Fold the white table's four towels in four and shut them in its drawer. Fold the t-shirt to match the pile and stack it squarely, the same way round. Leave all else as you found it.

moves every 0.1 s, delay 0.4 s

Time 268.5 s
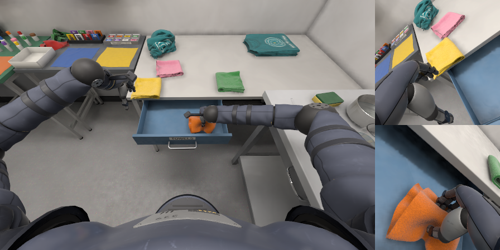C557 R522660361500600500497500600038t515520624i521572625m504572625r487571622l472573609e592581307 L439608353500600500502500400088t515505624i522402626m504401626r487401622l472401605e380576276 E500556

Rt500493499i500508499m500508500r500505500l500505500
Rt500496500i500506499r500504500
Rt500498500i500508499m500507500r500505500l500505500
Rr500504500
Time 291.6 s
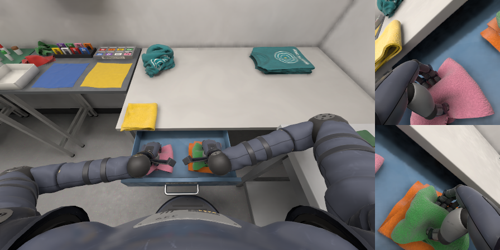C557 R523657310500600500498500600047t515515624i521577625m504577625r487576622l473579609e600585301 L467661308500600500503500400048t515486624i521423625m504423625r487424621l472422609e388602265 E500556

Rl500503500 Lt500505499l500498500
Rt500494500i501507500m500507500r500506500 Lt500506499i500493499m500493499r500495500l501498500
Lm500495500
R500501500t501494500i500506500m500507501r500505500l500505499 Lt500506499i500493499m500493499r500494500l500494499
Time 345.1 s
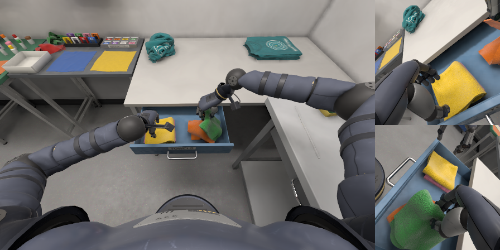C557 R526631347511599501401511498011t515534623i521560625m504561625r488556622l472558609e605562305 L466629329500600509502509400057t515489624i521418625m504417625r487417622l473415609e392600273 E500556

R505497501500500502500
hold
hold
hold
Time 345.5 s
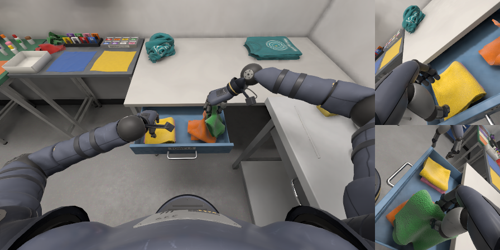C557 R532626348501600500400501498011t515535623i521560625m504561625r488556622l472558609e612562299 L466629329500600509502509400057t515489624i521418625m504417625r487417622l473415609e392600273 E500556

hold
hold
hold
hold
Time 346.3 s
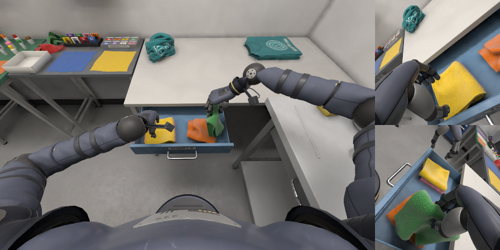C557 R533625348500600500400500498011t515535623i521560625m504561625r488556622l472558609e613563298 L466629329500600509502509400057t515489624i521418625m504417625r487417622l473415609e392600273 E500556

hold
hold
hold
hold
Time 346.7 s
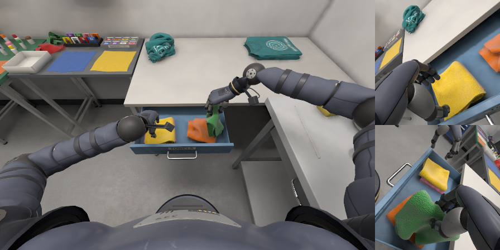C557 R533625348500600500400500498011t515535623i521560625m504561625r488556622l472558609e613563298 L466629329500600509502509400057t515489624i521418625m504417625r487417622l473415609e392600273 E500556

hold
hold
R500499500 L501500500501503500500i500499500
L503500500502507500500r500499500l500499500
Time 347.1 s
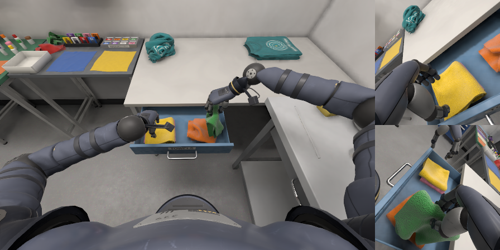C557 R533625348500600500400500498011t515535623i521560625m504561625r488556622l472558609e613563298 L466629329500600509502509400057t515489624i521418625m504417625r487417622l473415609e392600273 E500556

R501499500 L504500501502510499500
L506500501502513498500t500501500i500499500m500499500
R501499499 L506500501503514499500
R502499499 L507500501503514499500i500499500r500499500l500499500
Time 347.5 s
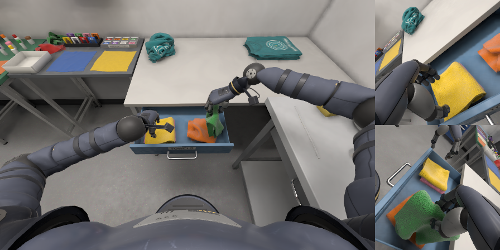C557 R533625348500600500400500498011t515535623i521560625m504561625r488556622l472558609e613563298 L467629329500600510499510400057t515490624i521417625m504417625r487417622l473415609e391599273 E500556

R502499500 L508500502503514498500i500499500
L509500502503514498500t500501500i500499500m500499500r500499500
R501499500 L509501502502514499500i500499500
R502499500 L510501503502514499500t500502500i500499500m500498500r500499500l500499500
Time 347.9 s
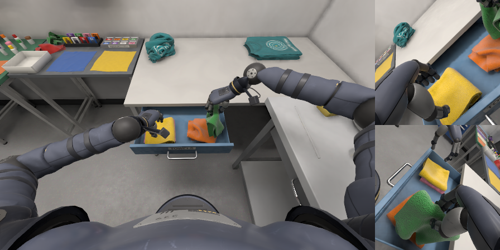C557 R534625348500600500400500498011t515535623i521560625m504561625r488556622l472558609e613562298 L469630330503599513480513403059t515490624i521416625m504416625r487416622l473413609e388597271 E500556

R502499500 L511500503503514498500i500499500
R502500500 L511500502503513498500i500499500r500498500e497492503
R502500500 L510501502503513499500i500499500
R502499500 L511501503503514499500i500499500
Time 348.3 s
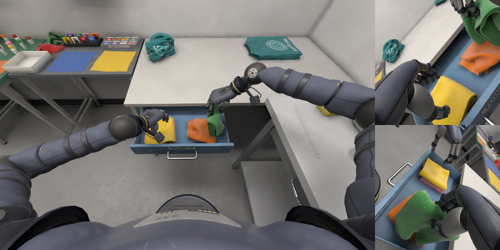C557 R534625348500600500400500498011t515535623i521560625m504561625r488556622l472558609e614562298 L474630331508599515460517410060t515491624i521415625m504415625r487415622l473412609e385594270 E500556

R502499500 L512502503502514498500
R502499500 L513501503502514498500
R502499500 L514502503502514498500
R502499500 L516503504502514497500t500501500i500499500m500499500l500499500
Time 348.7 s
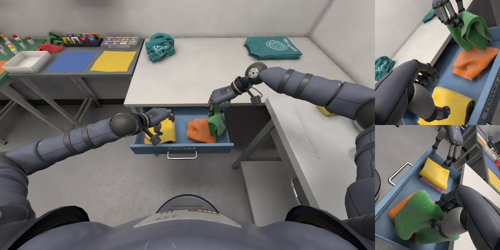C557 R535625348500600500400500498011t515535623i521560625m504561625r488556622l472558609e614562297 L479630332513598517442522421063t515492624i521414625m504414625r487413622l473411609e384591271 E500556

L519503505501514496500
R502500500 L521503506501514496500
R502500500e501495500 L522504506502513497500
R502499500e500495501 L523506506502513497500t500501500r500499500
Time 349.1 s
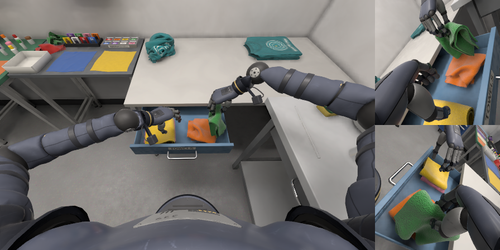C557 R536624348500600500400500498011t515535623i521560625m504561625r488556622l472558609e615562297 L485631334520597517428526436063t515492624i521414625m504414625r487413622l473411609e385589275 E500556

R502499500e500500500 L523507506501514497500
R503499501 L522507506501514497500
R503500501 L520509506501514497500
R503500500 L519510505502513497500i500499500m500499500r500499500l499498499
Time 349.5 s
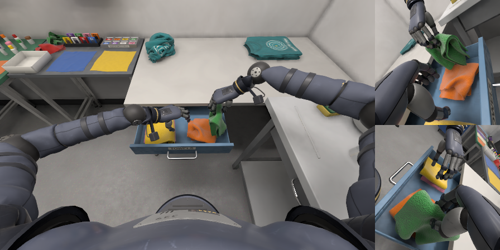C557 R537624348500600500400500498011t515535623i521560625m504561625r488556622l472558609e615561297 L495633336528595514417531453064t515493624i521413625m504413625r487413622l473411609e389587282 E500556

R503499500 L517511504502513496500
R503499500 L514513503501514496500
R504500500 L511516502501513497500
R504500500 L509522500501511498500
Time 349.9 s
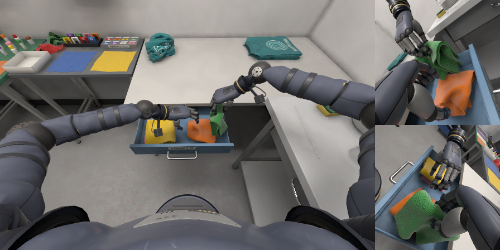C557 R538624348500600500400500498011t515535623i521560625m504561625r488556622l472558609e615561296 L504637339534594509411535472065t515494624i521413625m504413625r487412622l473411609e397585291 E500556

R504500500 L506532499501508499500e519521497
R503500500 L503539498501506500500e518521495
L501534498e514517495
R500499499 L500523499500501500500
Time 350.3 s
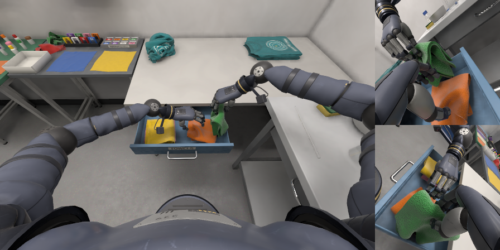C557 R539624348500600500400500498011t515535623i521560625m504561625r488556622l472558609e616562296 L510643340540592503409540490066t515494624i521412625m504412625r487411622l473413610e406594292 E500556

R500499499 L500511500
Lt500501501
hold
hold
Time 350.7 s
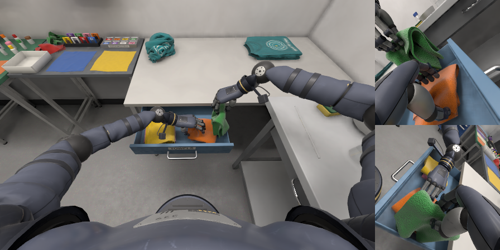C557 R540624349500600500400500498011t515535623i521560625m504561625r488556622l472558609e617562295 L512658340541591501409541497066t515494624i521412625m504412625r487411622l473413610e413602291 E500556

Lt501502500
hold
hold
hold
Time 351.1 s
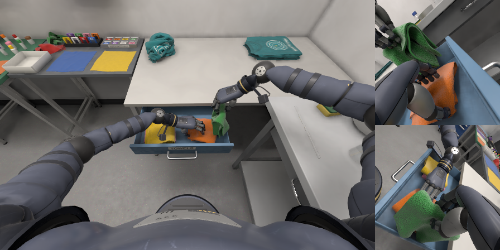C557 R540624348500600500400500498011t515535623i521560625m504561625r488556622l472558609e617561295 L512659340541591501409541498066t514493625i521412625m504412625r487411622l473413610e415604290 E500556

hold
Lt501502500
hold
hold
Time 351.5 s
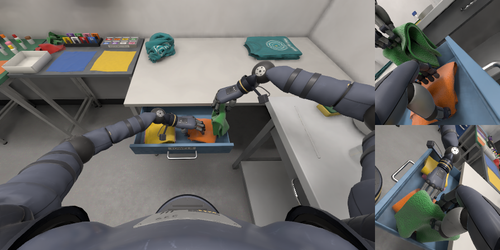C557 R540624348500600500400500498011t515535623i521560625m504561625r488556622l472558609e617561295 L512659340541591501409541498066t515494625i521412625m504412625r487411622l473413610e415604290 E500556

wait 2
L500500498t500503500
L500500496
L500500493
L500501492
L500501491t501501500
L500500491
L500500491
L500500492
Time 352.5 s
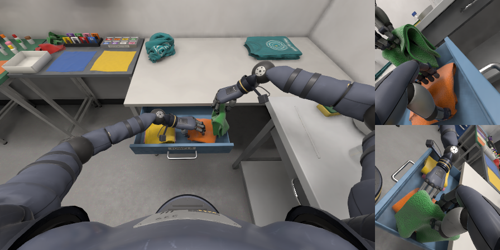C557 R540624348500600500400500498011t515535623i521560625m504561625r488556622l472558609e617561295 L512659338541591501409541498068t515495625i521412625m504412625r487411622l473413610e413604289 E500556

L500500493
L500501495
hold
Lt501500499
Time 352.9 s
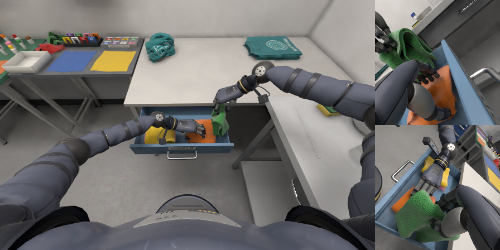C557 R540624348500600500400500498011t515535623i521560625m504561625r488556622l472558609e617561295 L512659334540591501409540498068t515495625i521412625m504412625r487411622l473413610e412604288 E500556

hold
hold
L500489501
L498477502e491485507
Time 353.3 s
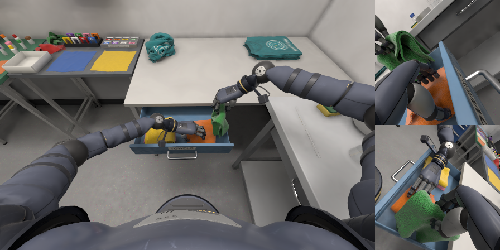C557 R540624348500600500400500498011t515535623i521560625m504561625r488556622l472558609e617561295 L512659332540591501409540498067t515495624i521412625m504412625r487411622l473413610e411604287 E500556

L492472505500497504500e485475511
L486473505499494508500t500500501e482468512
L480476505499491510500e480465511
L475480506499490511500e480465508
L473482506499490511500e482467505
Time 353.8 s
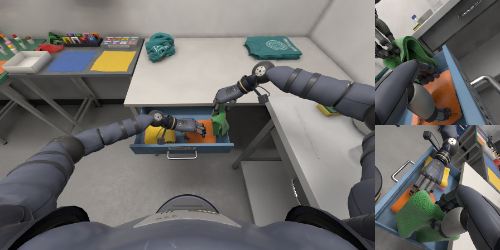C557 R540624348500600500400500498011t515535623i521560625m504561625r488556622l472558609e617562295 L511653333540592501408540497067t516495624i521412625m504412625r487411622l473413610e409601289 E500556

L474483507498490510500
L475484508497489510500
L476485508497489509500
L480488507498491507500
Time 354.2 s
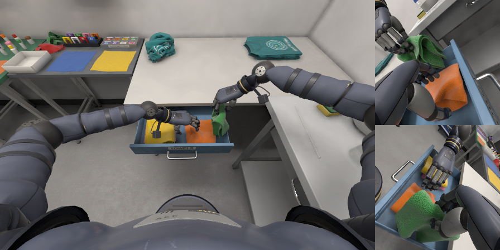C557 R540624348500600500400500498011t515535623i521560625m504561625r488556622l472558609e617561295 L501643336525597504405525484068t515495625i521412625m504412625r487411622l473413610e400586293 E500556

L487492505498494505500
L493496503499497503500
hold
hold
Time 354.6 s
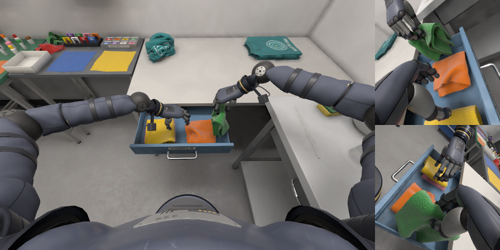C557 R540624348500600500400500498011t515535623i521560625m504561625r488556622l472558609e617561295 L490637339510599503406511468067t515495625i521412625m504412625r487411622l473413610e394576293 E500556

L501500499500500500500
hold
hold
R502490500 L496498498500497500500
R504479500 L491495497501494499500
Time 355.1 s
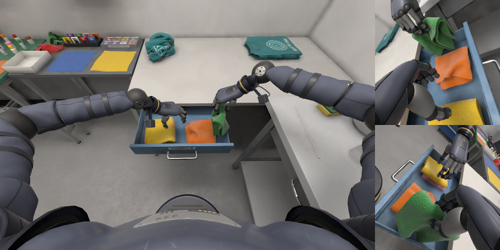C557 R540624348500600500400500498011t515535623i521560625m504561625r488556622l472558609e617561295 L487635340507600503407507464067t515495625i521412625m504412625r487411622l473413610e393573293 E500556

R506470501 L486491495502491498500
R508466501e505484496 L484490494501489497500
R510468502e505484496 L484490494501488497500
R511473503 L485491493502488497500
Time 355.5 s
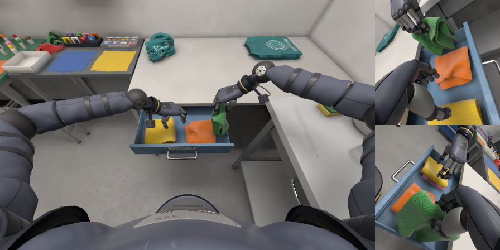C557 R541622348500600500400500498011t515535623i521560625m504561625r488556622l472558609e617561294 L486635339507600503408507462067t515495625i521412625m504412625r487411622l473413610e392573292 E500556

R513481506 L486492492502489497500
R513485510 L487491492502490497500
R515489517 L487492491501490498500
R516491525 L488493491501490498500
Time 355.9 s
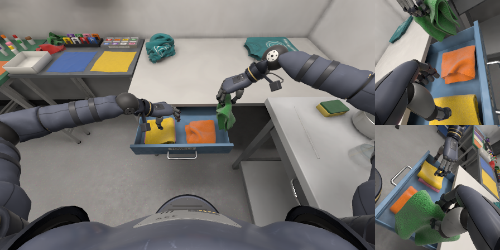C557 R544609349500600501400500498011t515535623i521560625m504561625r488556622l472558609e619555293 L480631337510599506415512448067t515495625i521412625m504412625r487411622l473413610e385572285 E500556

R517493533 L489493491502491498500
R518495537 L490494491502492498500
R515497531e482497517 L493495492501493499500
R510498522e485495513 L496497494501495499500
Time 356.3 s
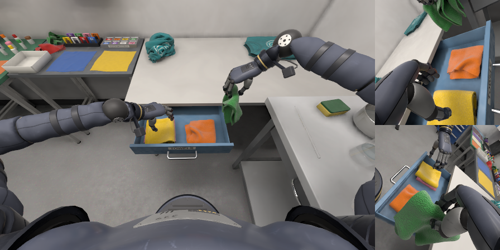C557 R550602354500600500400500498011t515535623i521560625m504561625r488556622l472558609e619553293 L474627334512599511425517436067t515495625i521412625m504412625r487411622l473413610e379572277 E500556

R506499512 L498498497
hold
hold
hold
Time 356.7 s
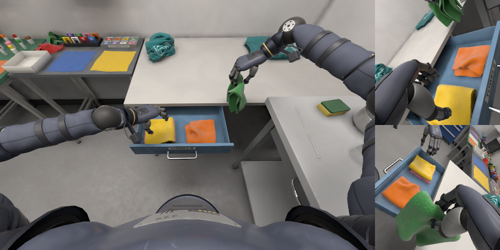C557 R557599368499600500400499498011t515535623i521560625m504561625r488556622l472558609e612553300 L470625330513598515435520427067t515495625i521412625m504412625r487411622l473413610e376573270 E500556

hold
hold
B502500500
B512500500
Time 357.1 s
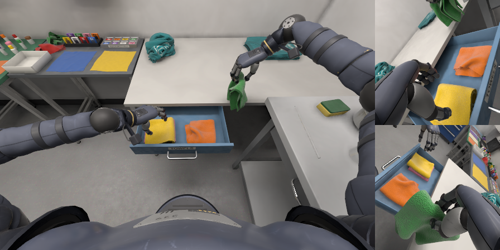C557 R559599371500600500400500498011t515535623i521560625m504561625r488556622l472558609e609552302 L470624329514598516436521426067t515495625i521412625m504412625r487411622l473413610e375573269 E500556

B527500500
B540500500
B545500500
B540500501
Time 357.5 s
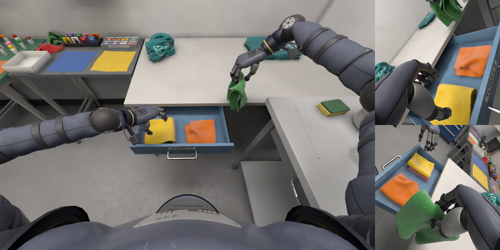C557 R559599371500600500400500498011t515535623i521560625m504561625r488556622l472558609e609552302 L470624329514598516436521426067t515495625i521412625m504412625r487411622l473413610e375573269 E500556

B528500501
hold
hold
B500500500
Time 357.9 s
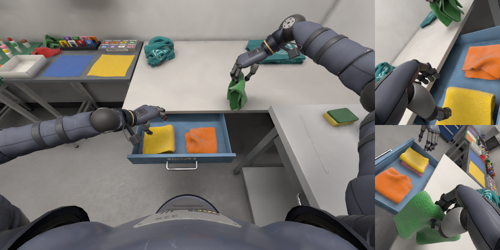C557 R559600371500600500400500498011t515535623i521560625m504561625r488556622l472558609e610552301 L470624329514598516436521426067t515495625i521412625m504412625r487411622l473413610e375573268 E500556

hold
L500502504
hold
hold
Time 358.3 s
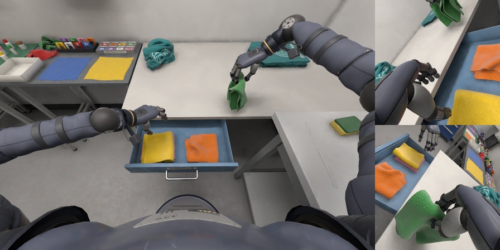C557 R559600371500600500400500498011t515535623i521560625m504561625r488556622l472558609e609552301 L470624329514598516436521426067t515495625i521412625m504412625r487411622l473413610e375573268 E500556

hold
hold
hold
hold
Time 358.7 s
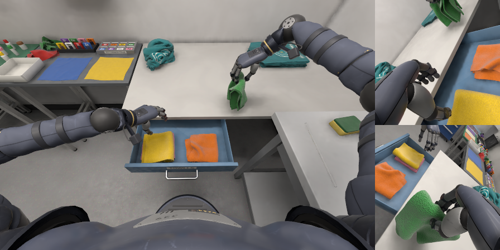C557 R559600371500600500400500498011t515535623i521560625m504561625r488556622l472558609e609552301 L470624329514598516436521426067t515495625i521412625m504412625r487411622l473413610e375573268 E500556

R500500500
hold
hold
hold
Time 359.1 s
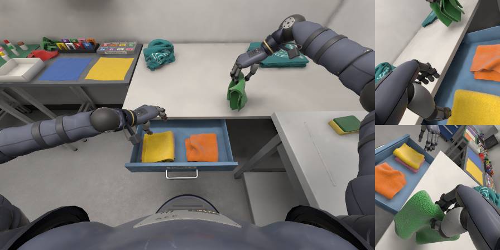C557 R559599371500600500400500498011t515535623i521560625m504561625r488556622l472558609e609552302 L470624329514598516436521426067t515495625i521412625m504412625r487411622l473413610e375573269 E500556

hold
hold
hold
hold
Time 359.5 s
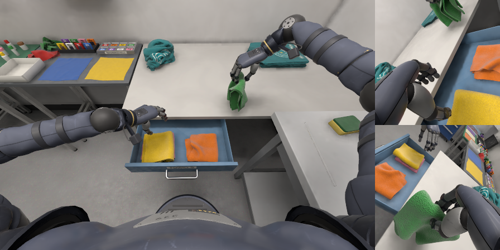C557 R559599371500600500400500498011t515535623i521560625m504561625r488556622l472558609e609552302 L470624329514598516436521426067t515495625i521412625m504412625r487411622l473413610e375573269 E500556

hold
hold
hold
hold
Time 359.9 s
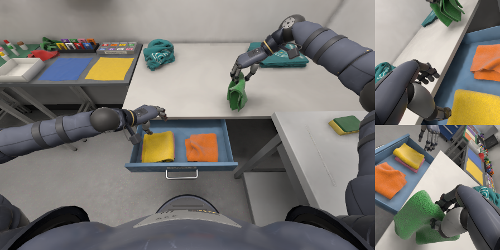C557 R559599371500600500400500498011t515535623i521560625m504561625r488556622l472558609e609552302 L470624329514598516436521426067t515495625i521412625m504412625r487411622l473413610e375573269 E500556

hold
hold
hold
hold
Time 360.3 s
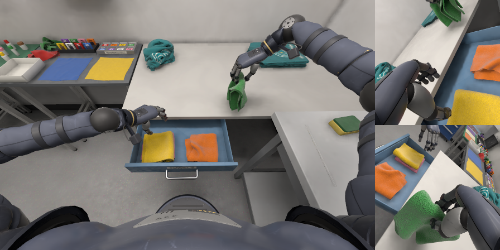C557 R559599371500600500400500498011t515535623i521560625m504561625r488556622l472558609e609552302 L470624329514598516436521426067t515495625i521412625m504412625r487411622l473413610e375573269 E500556

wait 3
R502506501500500499500
R503513502500500497500
R501516502500500494500
R497515503501500493500
R489512502501500492500
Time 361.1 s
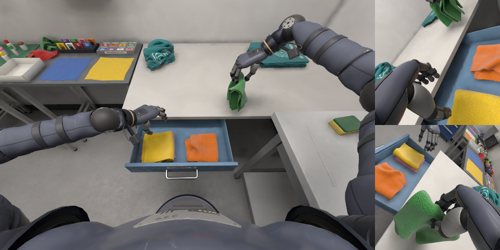C557 R559600372500600500400500498011t515535623i521560625m504561625r488556622l472558609e609552302 L470624329514598516436521426067t515495625i521412625m504412625r487411622l473413610e375573269 E500556

R481509500500500491500
R475506500500500491500
R473506500500500491500e481493511
R474509500500500491500e480494512
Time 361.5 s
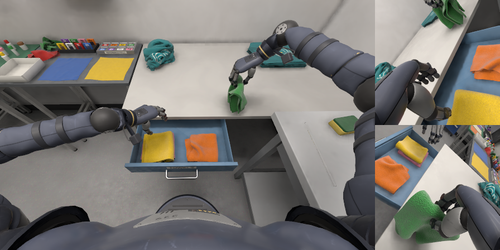C557 R559606373507600501400507498011t515535623i521560625m504561625r488556622l472558609e607553303 L470624329514598516436521426067t515495625i521412625m504412625r487411622l473413610e375573269 E500556

R476511500501500491500e480497512
R478513500501500491500e480497510
R478514499500500491500
R477516499500500491500
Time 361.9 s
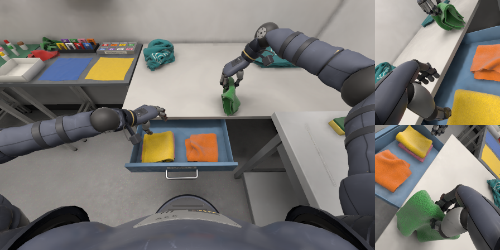C557 R550609373521598501402521498011t515534623i521559625m504561625r488556622l472558609e601552308 L470624329514598516436521426067t515495625i521412625m504412625r487411622l473413610e375573269 E500556

R476516500500499492500
R477515500500500492500
R477514500501500492500
R477513499501500493500
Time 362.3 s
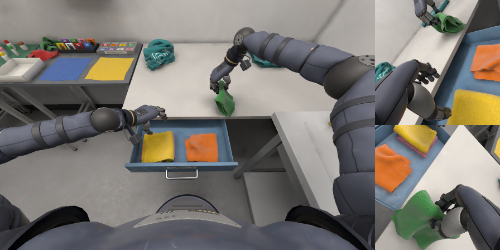C557 R540615372534594501406534498011t515534623i521559625m504560624r488556622l472558609e591551312 L470624329514598516436521426067t515495625i521412625m504412625r487411622l473413610e375573269 E500556

R477513499500500494500
R477513500500500494500
R477512500500500494500
R481509500500499495500
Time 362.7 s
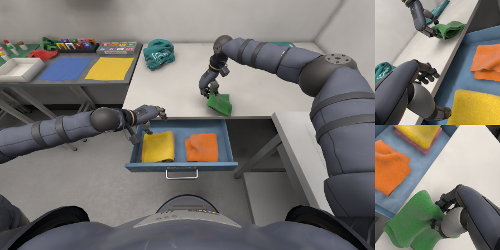C557 R530622372545589502411545498011t515534624i521559625m504560624r488556622l472558609e579552316 L470624329514598516436521426067t515495625i521412625m504412625r487411622l473413610e375573269 E500556

R487506499501499497500e484501501
R494503499e491498502
Rr500499500
Rt502513496
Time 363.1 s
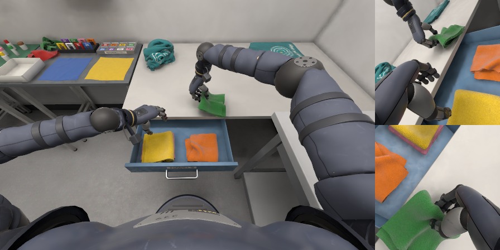C557 R521627372553585501415553498010t515534624i521559625m504560624r488556622l472558609e566555318 L470624329514598516436521426067t515495625i521412625m504412625r487411622l473413610e375573269 E500556

hold
Rl500499500
hold
R500501500t501509498i499496499m500499500r500502500l500502500
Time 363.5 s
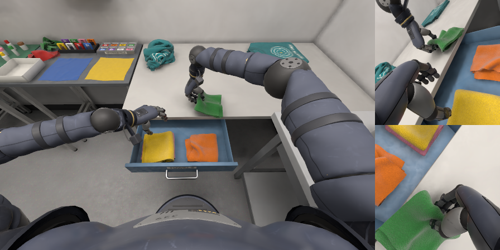C557 R517629372556583502417556498010t515534624i521559625m504560624r488556622l472558609e562556319 L470625329514598516436521426067t515495625i521412625m504412625r487411622l473413610e375573269 E500556

R500502500t501501500i500502500m500503501r500507500l500507500
R499502500t500494500i500507500m500506501r500508499l499511500
Rt500495500i500505500m500504501r500508500l500508500
R498500499t500490500i500508500m500508500r500509500l501509500
R496499499t500494500i500505500m500504500r500505500l501504500
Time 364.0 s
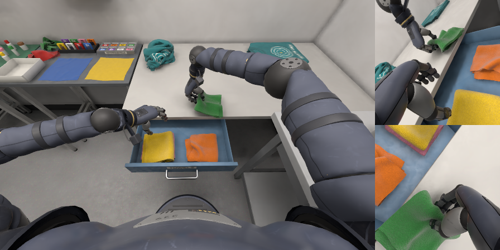C557 R517629372555583502417556498011t515534624i521559625m504560624r488556622l472558609e562556319 L470625329514598516436521426067t515495625i521412625m504412625r487411622l473413610e375573269 E500556

R495498500t500493500i500507500m500507500r500508500l501507500
R494496500t500498500i500502500m500503500r500504500l500503500
R492494500t500495500i500505500m500506500r500507500l500507500
R490492500i500503500m500503500r500504500l500504500
